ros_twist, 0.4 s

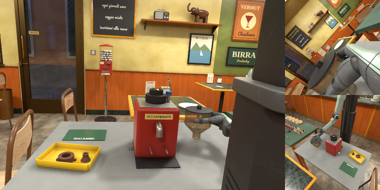R 615 24 125, 43 90 -9, 90 -44 -1, 115, tips 18 -20 145, 27 132 146, 5 127 149, -16 127 145. Camera -325 216 418, 97 11 -21, 12 -99 5

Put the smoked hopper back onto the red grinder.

twist: {linear: {x: 0.001, y: -0.002, z: 0.158}, angular: {x: 0.01, y: -0.01, z: 0.25}}
gripper: {position: 0.115}
thumb: {thumb_x: 0.000, thumb_y: 0.000, thumb_z: 0.000}
index: {index_x: 0.000, index_y: 0.000, index_z: 0.000}
middle: {middle_x: 0.000, middle_y: 0.000, middle_z: 0.000}
ring: {ring_x: 0.000, ring_y: 0.000, ring_z: 0.000}
